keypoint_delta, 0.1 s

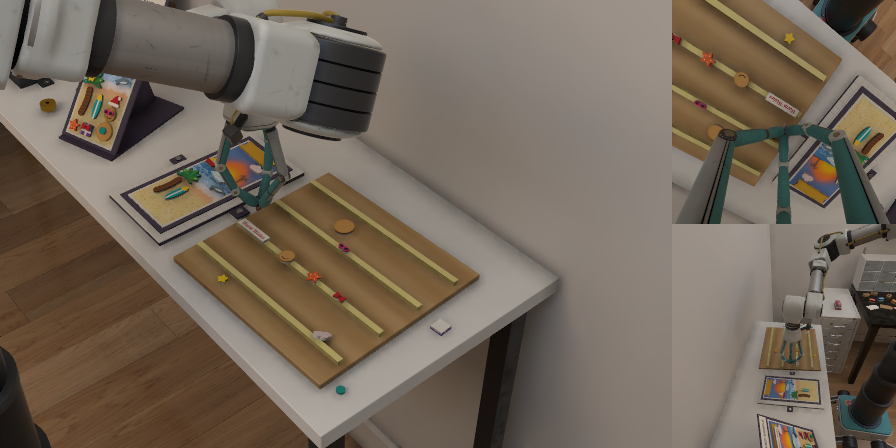R -111 875 1088, 0 100 0, -70 0 72, 2, tips 0 -6 198, 7 5 199, -7 3 198. Base. Camera 925, 0 65 76, 100 0 0

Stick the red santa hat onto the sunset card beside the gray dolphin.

R473499512488500499509500501t500504499i492495497m508496497 B500500500
